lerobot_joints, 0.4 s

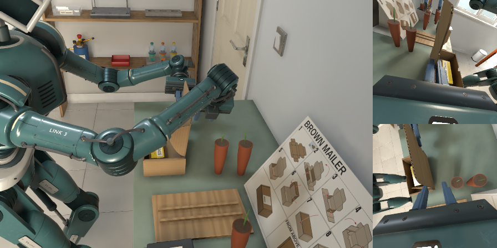R joints 85 28 -61 64 102 -95 -48, 572 -119 1082, -5 54 -84, 99 -5 -9, 34. L joints 45 22 -22 75 101 -87 119, 533 79 1001, -6 -94 -34, -100 3 9, 5. Torso joints 397. Base. Camera 381 -936 1609, 14 82 -55, 99 -14 5
{"right_j1.pos": 84.6, "right_j2.pos": 28.3, "right_j3.pos": -61.2, "right_j4.pos": 63.8, "right_j5.pos": 102.3, "right_j6.pos": -94.6, "right_j7.pos": -47.6, "right_grip.pos": 31, "left_j1.pos": 44.8, "left_j2.pos": 22.2, "left_j3.pos": -22.5, "left_j4.pos": 75.4, "left_j5.pos": 100.8, "left_j6.pos": -87.1, "left_j7.pos": 119.5, "left_grip.pos": 5, "t1.pos": 396.7, "forward.pos": 0.0, "left.pos": 0.0, "turn_left.pos": 0.0}

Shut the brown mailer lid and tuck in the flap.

{"right_j1.pos": 89.1, "right_j2.pos": 15.1, "right_j3.pos": -65.8, "right_j4.pos": 56.0, "right_j5.pos": 100.4, "right_j6.pos": -91.3, "right_j7.pos": -42.8, "right_grip.pos": 31, "left_j1.pos": 45.0, "left_j2.pos": 22.2, "left_j3.pos": -22.4, "left_j4.pos": 75.6, "left_j5.pos": 100.8, "left_j6.pos": -87.1, "left_j7.pos": 119.8, "left_grip.pos": 0, "t1.pos": 394.4, "forward.pos": 0.0, "left.pos": 0.2, "turn_left.pos": 0.0}
